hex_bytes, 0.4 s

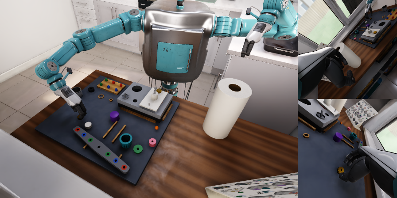R -307 593 536, 0 100 0, 78 0 -63, 35, tips 15 22 124, 24 72 126, 7 71 125. L 427 370 683, 0 100 0, 62 0 79, 12, tips 17 -27 106, 18 -66 108, 7 -43 74. Base. Camera 650, 2 68 73, 100 -2 0

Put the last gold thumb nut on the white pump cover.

8017FC84E800800800A51800800800800800800800800800800800800800800800DDD800800800800800800800800800800800800
